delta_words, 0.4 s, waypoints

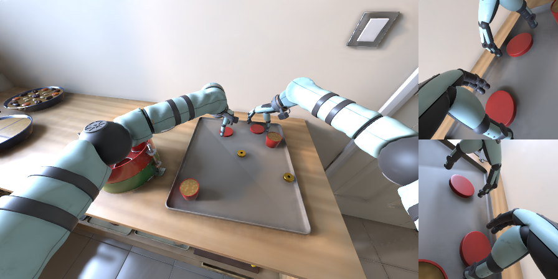R 200 384 488, 0 100 0, -72 0 69, 72, tips 13 -3 104, 18 81 105, 3 81 105. L 66 384 472, 0 100 0, -48 0 -88, 73, tips 12 3 104, 18 -82 105, 3 -82 105. Base. Head 4 29. Camera 414, -1 69 72, 100 2 0

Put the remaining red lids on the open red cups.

R down 1 away 1 close 3t500503500i500498500m500498500 L left 1 down 2 close 3t500497500i500502500m500502500 B500500500 E500501
